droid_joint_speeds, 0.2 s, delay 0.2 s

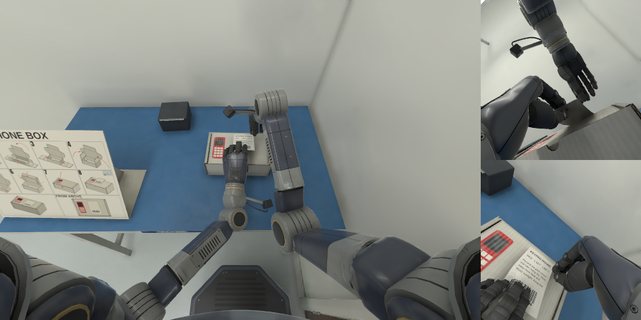R joints -26 39 11 81 -13 -84 8, 592 -49 925, -2 0 -100, 100 8 -2, 0, tips 14 40 123, 22 49 125, 4 50 125, -13 51 122, -27 53 110. L joints -16 1 -26 77 53 49 -52, 524 -9 912, 94 -9 -32, -32 -2 -95, 0, tips 15 -42 124, 22 -52 126, 5 -54 125, -12 -46 121, -27 -50 109. Torso joints 594. Base. Head 0 55. Camera 105 -1 1444, 57 0 -82, 0 -100 0

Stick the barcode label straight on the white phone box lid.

[-0.07, -0.04, -0.03, -0.18, -0.04, 0.20, 0.16, 1.00, 0.000, 0.000, 0.000, 0.000, 0.000, 0.000, 0.000, 0.000, 0.000, 0.000, 0.000, 0.000, 0.000, 0.000, 0.000, -0.02, 0.02, -0.02, 0.00, 0.08, 0.05, -0.07, 1.00, 0.000, 0.000, 0.000, 0.000, 0.000, 0.000, 0.000, 0.000, 0.000, 0.000, 0.000, 0.000, 0.000, 0.000, 0.000, 0.000, 0.000, 0.000, 0.00, 0.00, 0.00]
